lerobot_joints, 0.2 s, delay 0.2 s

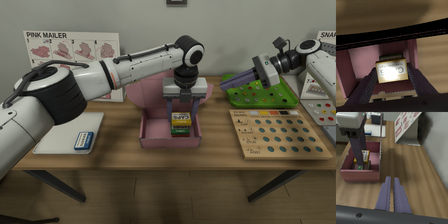R joints 65 33 -46 39 109 -87 -85, 627 -216 955, 11 81 -58, 99 -14 -1, 8. L joints 80 -4 -85 56 79 -90 61, 519 -48 893, -1 1 -100, 3 -100 -1, 71. Torso joints 383. Base. Head 0 49. Camera 148 -1 1349, 66 0 -75, 0 -100 0
{"right_j1.pos": 65.5, "right_j2.pos": 32.7, "right_j3.pos": -45.8, "right_j4.pos": 39.2, "right_j5.pos": 108.6, "right_j6.pos": -86.5, "right_j7.pos": -85.0, "right_grip.pos": 6, "left_j1.pos": 80.4, "left_j2.pos": -4.0, "left_j3.pos": -84.6, "left_j4.pos": 56.5, "left_j5.pos": 78.8, "left_j6.pos": -90.3, "left_j7.pos": 61.4, "left_grip.pos": 56, "t1.pos": 382.8, "forward.pos": 0.0, "left.pos": 0.0, "turn_left.pos": 0.0, "pan.pos": 0.0, "tilt.pos": 48.8}

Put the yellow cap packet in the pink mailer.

{"right_j1.pos": 65.5, "right_j2.pos": 32.7, "right_j3.pos": -45.8, "right_j4.pos": 39.1, "right_j5.pos": 108.6, "right_j6.pos": -86.5, "right_j7.pos": -85.1, "right_grip.pos": 7, "left_j1.pos": 76.1, "left_j2.pos": -4.0, "left_j3.pos": -86.1, "left_j4.pos": 55.2, "left_j5.pos": 75.8, "left_j6.pos": -86.0, "left_j7.pos": 60.7, "left_grip.pos": 45, "t1.pos": 382.9, "forward.pos": -0.1, "left.pos": 0.0, "turn_left.pos": 0.0, "pan.pos": 0.0, "tilt.pos": 48.8}
